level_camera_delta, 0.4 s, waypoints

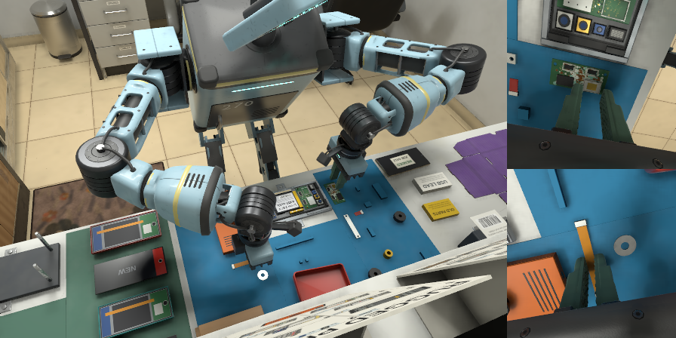R 26 758 357, 0 100 0, 32 0 -95, 9. L 255 738 580, -2 100 0, -32 -1 95, 22. Base. Camera 770, 3 77 64, 100 -4 0

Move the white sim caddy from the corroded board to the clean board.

R500502500500500500499 L499517499500501499500 B500500500
